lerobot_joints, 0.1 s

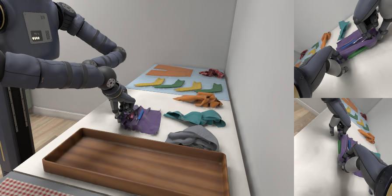R joints 69 37 -93 98 87 -41 -25, 480 -36 33, 0 3 -100, 17 98 3, 0, tips 16 41 123, 16 55 124, 7 45 63, -10 43 56, -22 42 51. L joints 49 31 -92 124 3 -104 104, 427 95 21, 17 5 -98, -94 -29 -18, 8, tips 15 -31 125, 15 -64 126, 6 -44 75, -10 -40 66, -22 -39 59. Torso joints 658. Base. Camera 781 -744 401, -25 91 -34, 96 28 4
{"right_j1.pos": 68.9, "right_j2.pos": 37.3, "right_j3.pos": -92.8, "right_j4.pos": 98.5, "right_j5.pos": 86.5, "right_j6.pos": -40.7, "right_j7.pos": -24.9, "right_grip.pos": 0, "right_thumb_x.pos": 16.3, "right_thumb_y.pos": 41.1, "right_thumb_z.pos": 123.0, "right_index_x.pos": 16.3, "right_index_y.pos": 55.5, "right_index_z.pos": 124.4, "right_middle_x.pos": 6.7, "right_middle_y.pos": 44.6, "right_middle_z.pos": 62.6, "right_ring_x.pos": -9.9, "right_ring_y.pos": 42.6, "right_ring_z.pos": 55.9, "right_little_x.pos": -21.6, "right_little_y.pos": 41.6, "right_little_z.pos": 50.8, "left_j1.pos": 49.3, "left_j2.pos": 31.4, "left_j3.pos": -92.1, "left_j4.pos": 123.5, "left_j5.pos": 2.7, "left_j6.pos": -104.4, "left_j7.pos": 103.7, "left_grip.pos": 8, "left_thumb_x.pos": 15.0, "left_thumb_y.pos": -30.6, "left_thumb_z.pos": 124.6, "left_index_x.pos": 15.1, "left_index_y.pos": -63.5, "left_index_z.pos": 125.6, "left_middle_x.pos": 6.2, "left_middle_y.pos": -43.9, "left_middle_z.pos": 74.8, "left_ring_x.pos": -10.3, "left_ring_y.pos": -39.9, "left_ring_z.pos": 65.8, "left_little_x.pos": -21.5, "left_little_y.pos": -38.8, "left_little_z.pos": 59.4, "t1.pos": 658.0, "forward.pos": 0.0, "left.pos": 0.0, "turn_left.pos": 0.0}

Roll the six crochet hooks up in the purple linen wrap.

{"right_j1.pos": 70.0, "right_j2.pos": 37.5, "right_j3.pos": -92.8, "right_j4.pos": 99.0, "right_j5.pos": 87.2, "right_j6.pos": -41.2, "right_j7.pos": -24.6, "right_grip.pos": 0, "right_thumb_x.pos": 17.0, "right_thumb_y.pos": 53.2, "right_thumb_z.pos": 118.4, "right_index_x.pos": 18.5, "right_index_y.pos": 42.2, "right_index_z.pos": 119.1, "right_middle_x.pos": 6.7, "right_middle_y.pos": 44.7, "right_middle_z.pos": 62.6, "right_ring_x.pos": -10.0, "right_ring_y.pos": 42.6, "right_ring_z.pos": 55.8, "right_little_x.pos": -21.2, "right_little_y.pos": 41.5, "right_little_z.pos": 50.9, "left_j1.pos": 49.9, "left_j2.pos": 31.1, "left_j3.pos": -91.6, "left_j4.pos": 124.1, "left_j5.pos": 3.9, "left_j6.pos": -104.4, "left_j7.pos": 102.6, "left_grip.pos": 8, "left_thumb_x.pos": 15.2, "left_thumb_y.pos": -30.7, "left_thumb_z.pos": 124.6, "left_index_x.pos": 15.0, "left_index_y.pos": -63.6, "left_index_z.pos": 124.7, "left_middle_x.pos": 6.1, "left_middle_y.pos": -43.7, "left_middle_z.pos": 74.8, "left_ring_x.pos": -9.9, "left_ring_y.pos": -40.3, "left_ring_z.pos": 65.6, "left_little_x.pos": -21.1, "left_little_y.pos": -38.9, "left_little_z.pos": 59.0, "t1.pos": 657.8, "forward.pos": 0.0, "left.pos": 0.0, "turn_left.pos": 0.0}
